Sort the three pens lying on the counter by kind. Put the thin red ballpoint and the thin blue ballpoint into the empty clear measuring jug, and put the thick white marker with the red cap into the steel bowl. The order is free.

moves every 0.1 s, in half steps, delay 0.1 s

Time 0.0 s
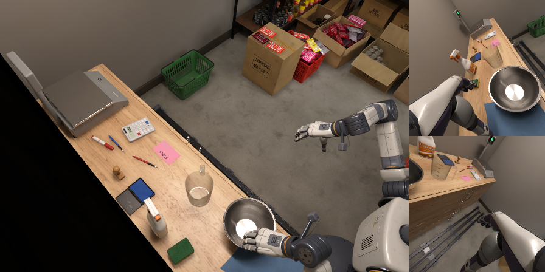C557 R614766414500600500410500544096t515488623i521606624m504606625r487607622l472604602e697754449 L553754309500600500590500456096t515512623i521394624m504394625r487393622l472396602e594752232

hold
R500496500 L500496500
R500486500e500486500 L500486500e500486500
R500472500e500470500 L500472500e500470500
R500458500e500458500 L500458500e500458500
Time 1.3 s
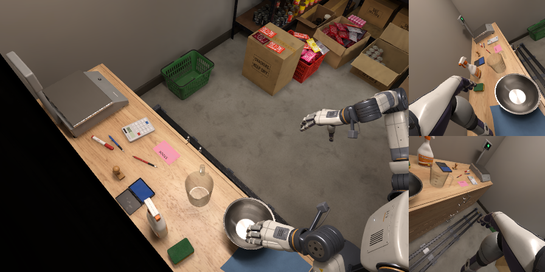C557 R614745414500600500410500544096t515488623i521606624m504606625r487607622l472604602e696735448 L553733309500600500590500456096t515512623i521394624m504394625r487393622l472396602e594733233

R500460500e500460500 L500460500e501460498
R500462500e500460500 L500462500e501460498
R500464500e502462501 L500464500e499462498
R500472500e503464503 L500472500e500466494
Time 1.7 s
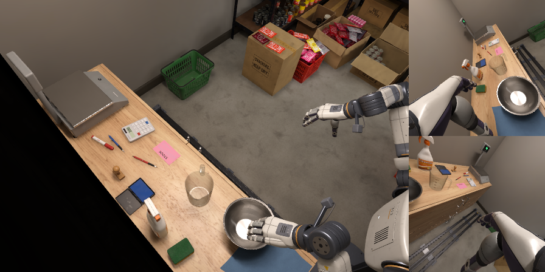C557 R614736414500600500410500544096t515488623i521606624m504606625r487607622l472604602e696726448 L553725309500600500590500456096t515512623i521394624m504394625r487393622l472396602e594725233

R500486500e501478502 L500484500e499480496
hold
hold
hold
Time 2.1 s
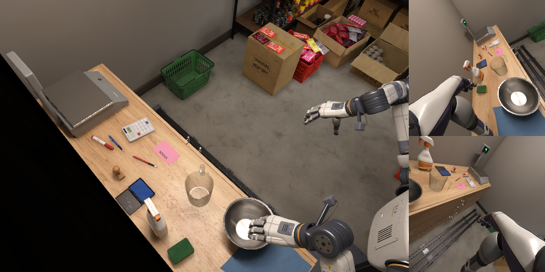C557 R615734414500600500410500544096t515488623i521606624m504606625r487607622l472604602e697721449 L553722309500600500590500456096t515512623i521394624m504394625r487393622l472396602e594720232

hold
hold
B501500501
R500498500 L500500500 B504498505
B508497509
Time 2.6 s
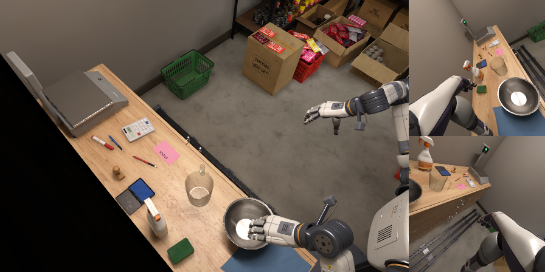C557 R614734414500600500410500544096t515488623i521606624m504606625r487607622l472604602e696721449 L553722309500600500590500456096t515512623i521394624m504394625r487393622l472396602e594720232

B513496513
B517494518
B521492522
B525490526
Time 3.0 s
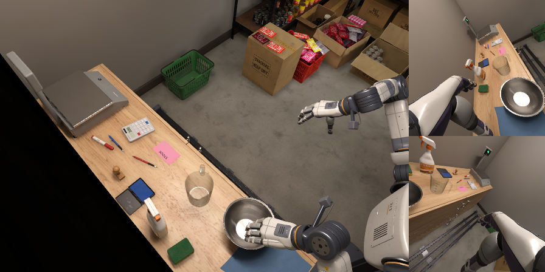C557 R609733414500600500409500541096t515488623i521606624m504606625r487607622l472604602e687721452 L550722307500600500591500458096t515512623i521394624m504394625r487393622l472396602e594720232

B529488530
B532486534
B535483537
B538480541
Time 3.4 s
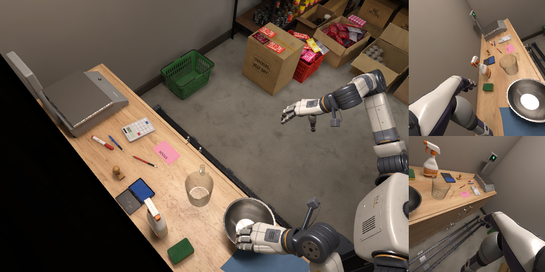C557 R590733416500600500405500532096t515488623i521606624m504606625r487607622l472604602e667721461 L542722304500600500595500467096t515512623i521394624m504394625r487393622l472396602e593720233

B541478544
B545475548
B547470551
B549466554
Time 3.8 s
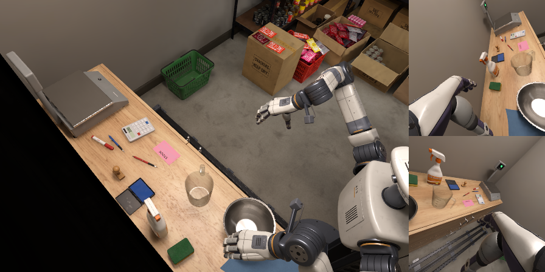C557 R565733416500600500402500520096t515488623i521606624m504606625r487607622l472604602e635721471 L532722299500600500598500480096t515512623i521394624m504394625r487393622l472396602e592720235

B550463556
B550459558
B550455560
B550452562
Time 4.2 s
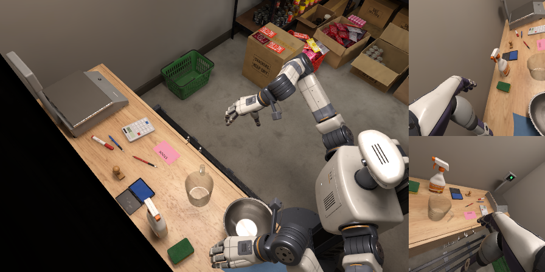C557 R535733417500600500400500503096t515488623i521606624m504606625r487607622l472604602e595721482 L523722296500600500600500497096t515512623i521394624m504394625r487393622l472396602e592720243

B549449564
B547445565
B544442565
B543439567
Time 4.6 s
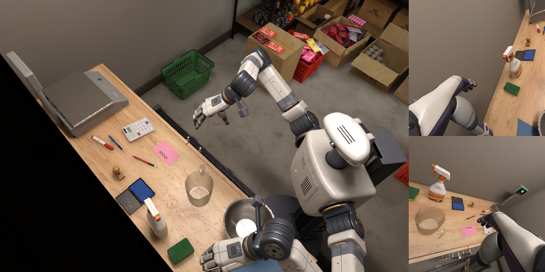C557 R505733415500600500401500484096t515488623i521606624m504606625r487607622l472604602e552721491 L516722294500600500599500516096t515512623i521394624m504394625r487393622l472396602e595720255

B540438567
B535437567
B531437567
B528436567
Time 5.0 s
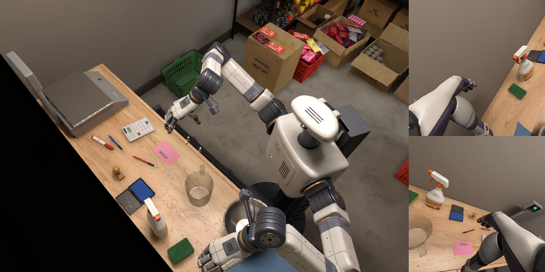C557 R479734412500600500407500464096t515488623i521606624m504606625r487607622l472604602e510721496 L514722295500600500593500536096t515512623i521394624m504394625r487393622l472396602e599720273

B523437565
B520438566
B516441564
B511443562
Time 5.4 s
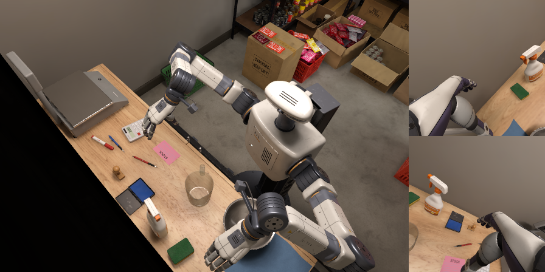C557 R462733408500600500414500448096t515488623i521606624m504606625r487607622l472604602e473721495 L517722299500600500586500552096t515512623i521394624m504394625r487393622l472396602e605720295

B508446560
B506449558
B503452556
B501456554
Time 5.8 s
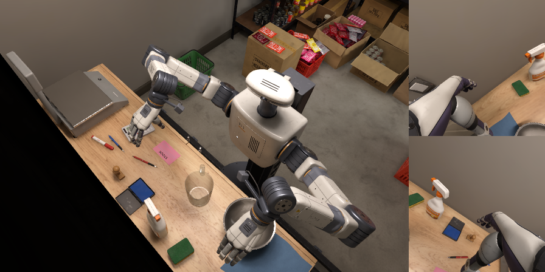C557 R450733401500600500427500432096t515488623i521606624m504606625r487607622l472604602e446721490 L526722306500600500573500568096t515512623i521394624m504394625r487393622l472396602e612720317

B500460551
B498464547
B496468544
B496471542
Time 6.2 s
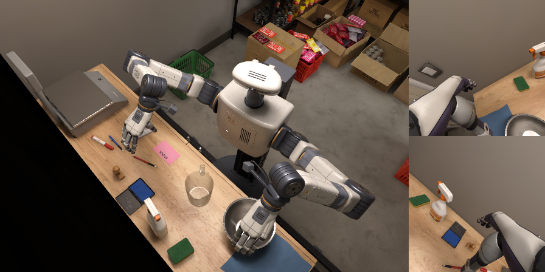C557 R445733396500600500437500422096t515488623i521606624m504606625r487607622l472604602e428721482 L534722312500600500563500578096t515512623i521394624m504394625r487393622l472396602e619720338

B496475538
B496478535
B496481530
B496484526
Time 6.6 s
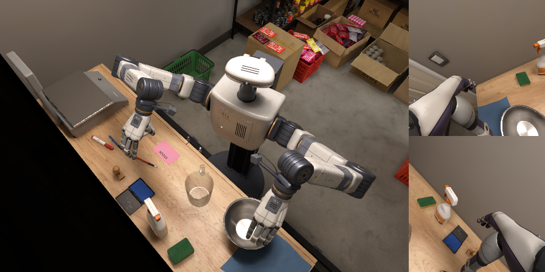C557 R445733390500600500448500414096t515488623i521606624m504606625r487607622l472604602e418721475 L544722320500600500552500585096t515512623i521394624m504394625r487393622l472396602e625720354

B496487522
B497490518
B498493514
B498495510
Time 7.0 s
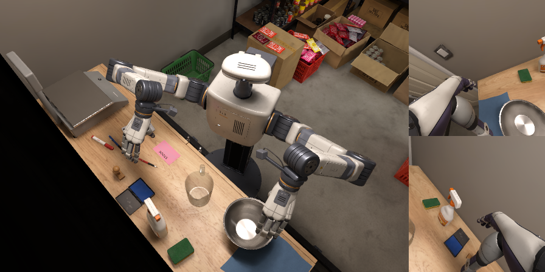C557 R447733388500600500454500411096t515488623i521606624m504606625r487607622l472604602e413721470 L550722324500600500546500589096t515512623i521394624m504394625r487393622l472396602e628720363

B499497506
hold
hold
hold
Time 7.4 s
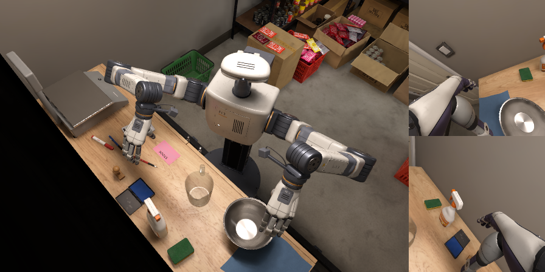C557 R447733387500600500456500410096t515488623i521606624m504606625r487607622l472604602e412721468 L552722325500600500544500590096t515512623i521394624m504394625r487393622l472396602e629720366

hold
hold
hold
Ri499500500m500495500r500499500
Ri497500500m500471496r500482501l500495503
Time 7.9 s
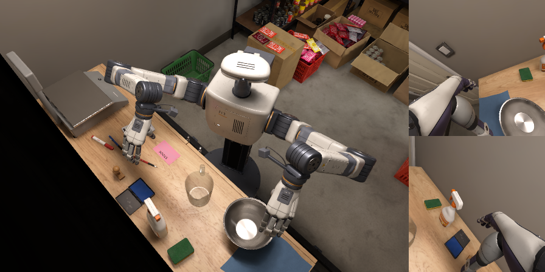C557 R447733386500600500456500410096t515488623i521606624m504606625r487607622l472604602e412721468 L552722325500600500544500590096t515512623i521394624m504394625r487393622l472396602e629720366

Ri495500500m501446477r501452490l503467506
Ri495500500m502447460r502437461l507440489
Rm502468455r502455449l507442460
Rr501481461l502469454
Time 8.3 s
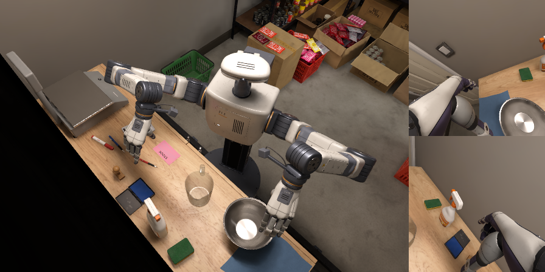C557 R447733386500600500456500410074t515488623i516605624m505549595r489547599l477556602e412721468 L552722325500600500544500590096t515512623i521394624m504394625r487393622l472396602e629720366

Rr501498480l501494469
Rm500499496l501501491
Rr500500495l501500496
R495506505t500509502i500485502r500500497
